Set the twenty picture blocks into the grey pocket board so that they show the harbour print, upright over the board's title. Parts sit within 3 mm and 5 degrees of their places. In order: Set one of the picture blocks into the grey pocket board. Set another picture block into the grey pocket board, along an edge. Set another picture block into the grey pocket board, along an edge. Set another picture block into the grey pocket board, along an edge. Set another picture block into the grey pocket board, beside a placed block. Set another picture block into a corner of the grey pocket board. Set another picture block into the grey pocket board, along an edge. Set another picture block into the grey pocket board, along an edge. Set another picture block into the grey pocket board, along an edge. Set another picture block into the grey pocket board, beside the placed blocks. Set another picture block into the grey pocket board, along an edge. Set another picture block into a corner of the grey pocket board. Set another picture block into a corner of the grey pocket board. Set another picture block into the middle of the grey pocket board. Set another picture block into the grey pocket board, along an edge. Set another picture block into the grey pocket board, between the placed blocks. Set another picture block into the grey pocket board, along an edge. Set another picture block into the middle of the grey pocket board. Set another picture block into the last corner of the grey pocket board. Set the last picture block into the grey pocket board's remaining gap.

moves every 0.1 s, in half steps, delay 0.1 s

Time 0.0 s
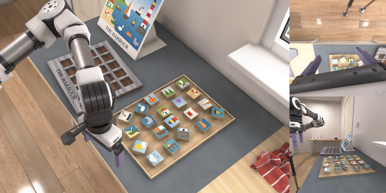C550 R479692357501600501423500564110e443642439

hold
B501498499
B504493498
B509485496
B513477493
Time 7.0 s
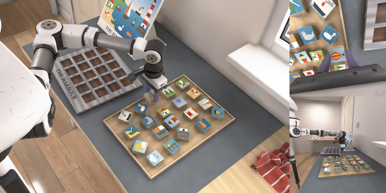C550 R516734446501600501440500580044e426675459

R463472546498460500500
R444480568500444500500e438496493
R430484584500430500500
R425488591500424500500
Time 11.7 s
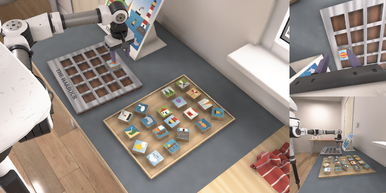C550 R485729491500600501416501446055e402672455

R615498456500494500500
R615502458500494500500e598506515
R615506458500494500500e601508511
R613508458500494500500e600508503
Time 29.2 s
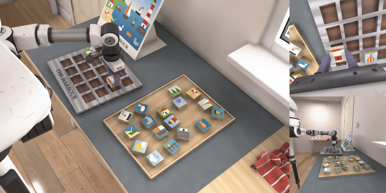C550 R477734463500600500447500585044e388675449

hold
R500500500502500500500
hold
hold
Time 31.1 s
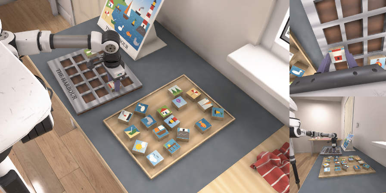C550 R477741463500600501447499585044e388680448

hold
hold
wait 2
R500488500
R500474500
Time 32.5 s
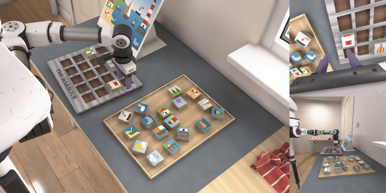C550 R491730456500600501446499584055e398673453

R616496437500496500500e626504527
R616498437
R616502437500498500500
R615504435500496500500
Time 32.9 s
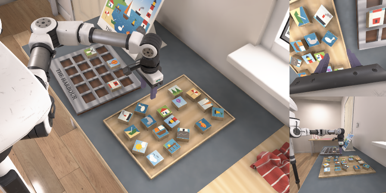C550 R515729443499600500444499583055e423673459

R615506435
R616508437500498500500
R616512437500498500500
R616514437500496498500
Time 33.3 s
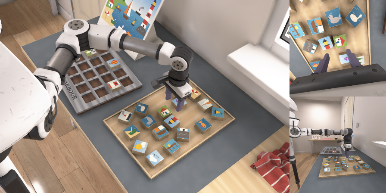C550 R539730429499600500443499582055e450673457

R608516441
R597518448502498498500
R571524463e567520463
R543526479e541522475
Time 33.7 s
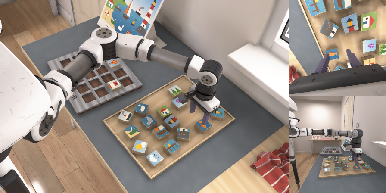C550 R561733417499600500441499581055e474674448

R519518493e517514489
Re506500497
R500500500500498500500
hold
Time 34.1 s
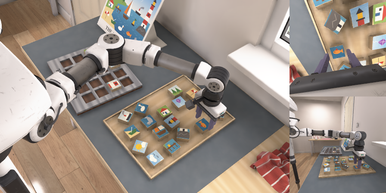C550 R565736415500600501441499581055e479676445

hold
R502508502
R502518502
R502528502500498500500
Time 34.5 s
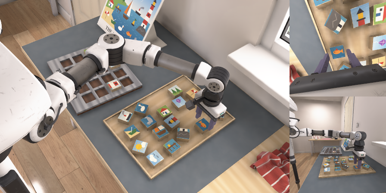C550 R565737415499600501440499580055e480676445

R500530500
R498520498
R500508498
hold
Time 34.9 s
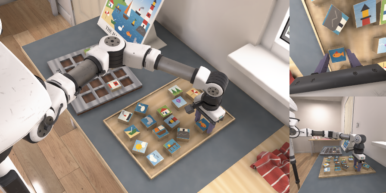C550 R565742415499600501440499580055e480679444

R500500500500500500479
hold
hold
hold
hold
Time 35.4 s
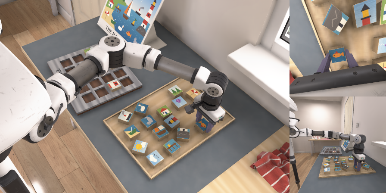C550 R565742415499600501440499580045e480679444

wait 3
R500486500
R500472502
R500456502
R498452502
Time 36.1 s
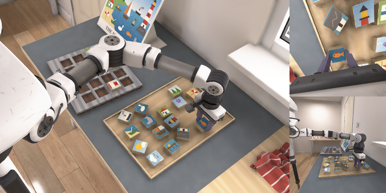C550 R565739415499600501440499580044e480678445

R487460506500490500500
R469474511500476500500
R437482524500454500500
R410486532500434500500
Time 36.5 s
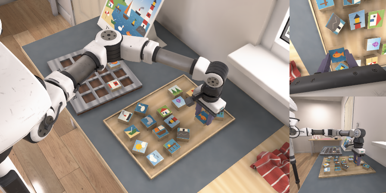C550 R562731417500600501434499575044e477673447

R389490542500420500500e390500548
R379492543498412500500e379504543
R376492546498408500500e370502537
R374492546500406500500e369498527
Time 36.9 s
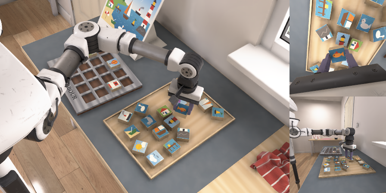C550 R541729425500600501405500530044e456673456

R374496546500406502500e363500515
R374498546498408502500e363500505
R374498546498408500500e362500495
R374498546498406500500e359502482
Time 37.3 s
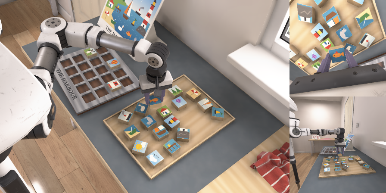C550 R514728434500600501406501465044e427673459

R376500546498406500500e360504469
R376504548500408500500
R374504548500408502500
R374504546498408502500
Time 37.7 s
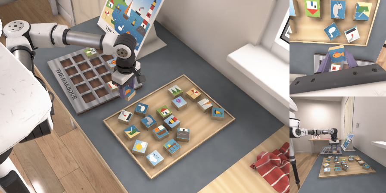C550 R488728444501600501448501414044e398673453

R376506546498408500500e379510426
R378508547500410500500
R383510545500414500500
R395510539500424500500
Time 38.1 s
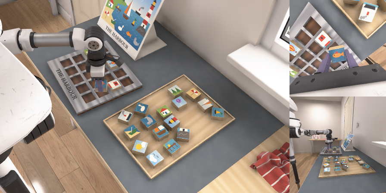C550 R462730454501600500512500401044e373675439

R423514528500444500500
R454518517500464502500
R479530509500484502500
R492536503
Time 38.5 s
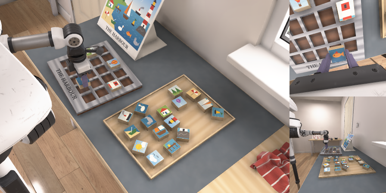C550 R445733460501600501552500415044e361676427

R500526500500500500500
R502510500
hold
hold
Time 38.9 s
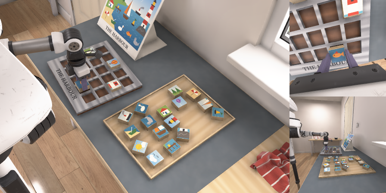C550 R445738460500600501554501416044e360678426

hold
R500502500
R500506498
R500510498
R500510500
R500512500
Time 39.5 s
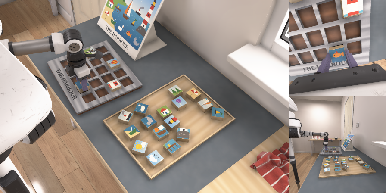C550 R445739460500600501554501416044e360678426

R500512500
R500510500
R500506500
hold
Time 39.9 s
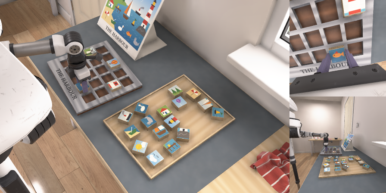C550 R444741460500600501554501416044e361679426

hold
R500502500500500500510
R500502500500500500504
hold
hold
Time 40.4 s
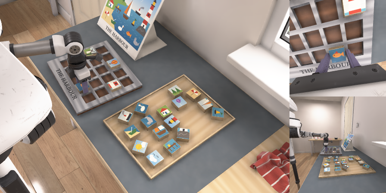C550 R444742460500600501554501416054e361679426

hold
hold
hold
R500486500
R500472500e500492500
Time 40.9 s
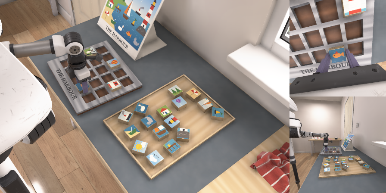C550 R444741460500600501554501416048e361680426

R500460500e500488500
R502458500
R511462492500496500500
R525470480500490500507
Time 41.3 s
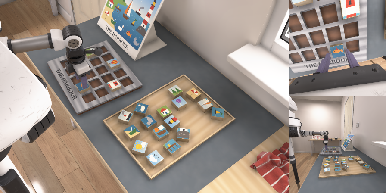C550 R445733460500600501554501416048e360677426

R550480460500480500500
R574488440498470500500
R594494427498464500500
R601500419498462500500
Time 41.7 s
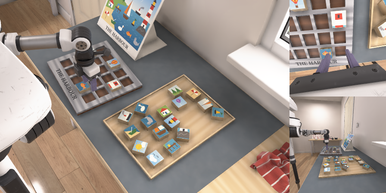C550 R457730450500600501568501426052e366674432

R602504417498460500500
R603510419498460500500
R597514424500462500500e619512564
R586520430500466500500
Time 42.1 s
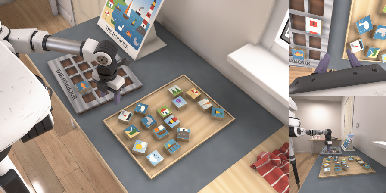C550 R478731434499600501585501448055e386674448

R563528448498474500500
R539532468498484500500
R518522485
hold
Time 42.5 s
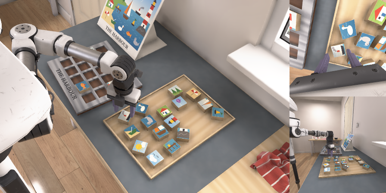C550 R490737424499600500592501462055e405677456

hold
hold
hold
R502510502
R502520502500498500500
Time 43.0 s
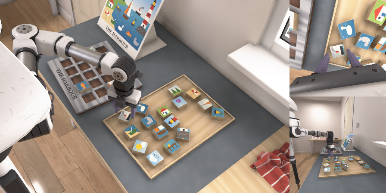C550 R490737424499600500592501462055e406678456

R500528500
R500530500
R500520500
R500508500
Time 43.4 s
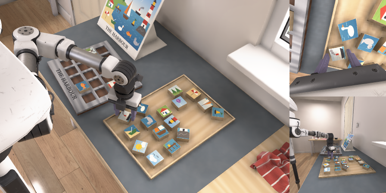C550 R490742424499600500593501463055e406680456

hold
R500500500500500500479
hold
hold
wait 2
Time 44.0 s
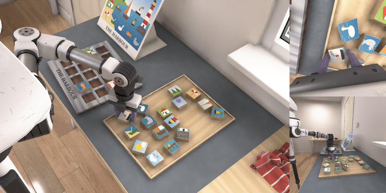C550 R490743424499600500593501463055e406681456

hold
hold
hold
R500486500
R500472500
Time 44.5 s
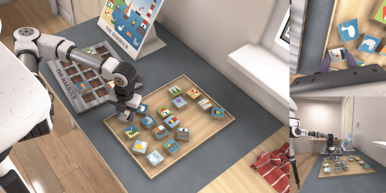C550 R490743424499600500593501463044e406681456

R500458500
R498452502500502500500
R497456509500510500500
R493468517500522500500
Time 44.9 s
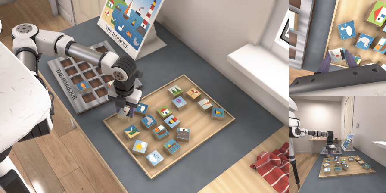C550 R490735424499600500593501462044e406677456

R487480534500540500500
R479486550500560500500e464496487
R475488563502574500500e457502484
R474490567502580500500
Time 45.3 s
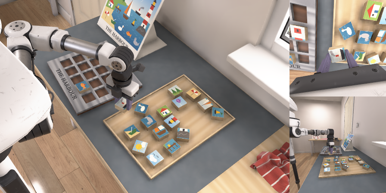C550 R488730431499600500579501438044e401674454

R472492569500584500500
R472494569500586500500
R472496569502586500500
R472498567502584500500
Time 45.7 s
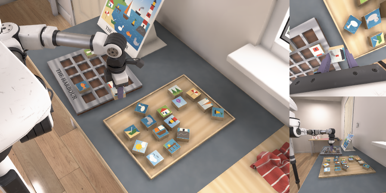C550 R482728445499600500531501405044e392673451

R472502567500584500500e472506486
R470504569500584500500e478510487
R472506569502586502500e482506491
R472508567502584502500
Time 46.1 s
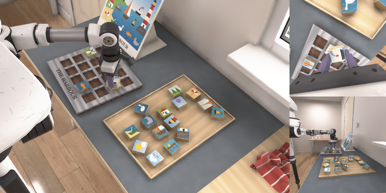C550 R476728459499600500472500404044e387674448

R475510561500580500500
R476510556500572500500
R482516541500554500500
R488522526502534502500
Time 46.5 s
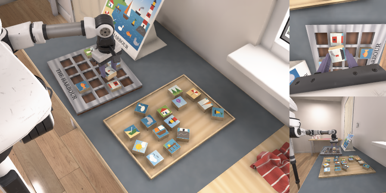C550 R471730472499600501424500435044e384674447

R496532513
R499538504500504500500
R502528498
hold
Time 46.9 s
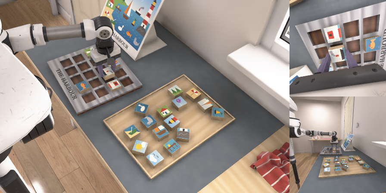C550 R469736476499600501415500447044e384677446

hold
hold
hold
R500502502
R500504502
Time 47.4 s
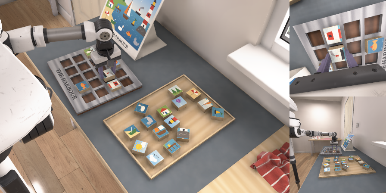C550 R469737475499600501415500447044e384678446

R500508502
R500510500
R500512500
R500512500
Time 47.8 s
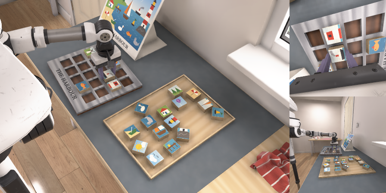C550 R469739476499600501415500447044e384678447

R500510500
R500506500
hold
hold
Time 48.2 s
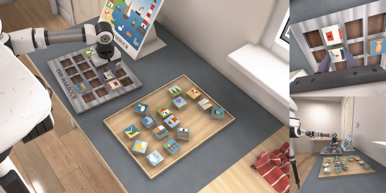C550 R469741476499600501415500447044e384679446

R500500500500500500510
R500500500500500500504
hold
hold
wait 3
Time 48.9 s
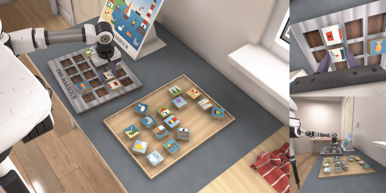C550 R469741476499600501415500447048e384679446

R500488500
R500474500
R500460500
R502456498
R508462489
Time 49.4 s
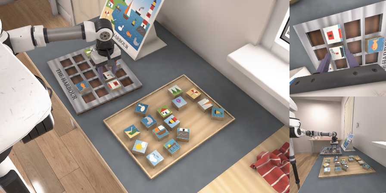C550 R469736476499600501415500447048e384677447

R520472475500500500507e511496506
R539482449500498500500
R557490426500496500500
R570494406500494500500
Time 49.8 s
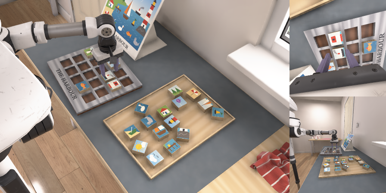C550 R474730470499600501416500446049e386675448

R577496399498494500500
R579500395498494500500
R579504395498494498500
R579508395500494498500
